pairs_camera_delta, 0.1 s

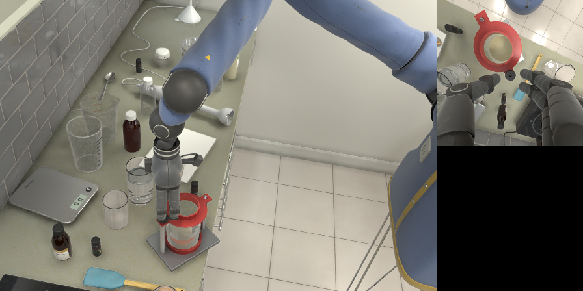R -133 148 1191, -8 75 65, 17 66 -74, 37, tips 0 -31 176, 15 29 178, -15 30 178. Base. Camera 2022, 8 -75 -66

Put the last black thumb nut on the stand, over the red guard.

position x=+0 y=-16 z=+7 rotation rx=+0.4 ry=-1.3 rz=-0.7 grip=-1 thumb thumb_x=+0 thumb_y=+0 thumb_z=+0 index index_x=+0 index_y=+0 index_z=+0 middle middle_x=+0 middle_y=+0 middle_z=+0 | base forward=+0 left=+0 turn_left=+0.0
